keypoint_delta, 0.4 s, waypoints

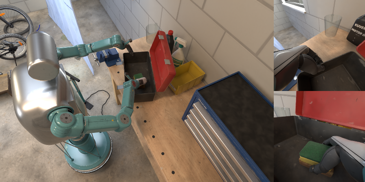R 21 1117 822, -15 82 55, 96 0 27, 58, tips 15 8 124, 21 80 126, 4 81 125. L -36 1043 1039, 52 82 -22, 9 -31 -95, 0, tips 15 -40 124, 20 -53 125, 4 -56 125. Camera 2027, 0 84 55, 100 0 0

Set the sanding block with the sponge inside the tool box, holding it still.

R500500500474501492527501507t500489500i500517500m500516500 L500500500500500500500500500t502483493i500509496m500507497
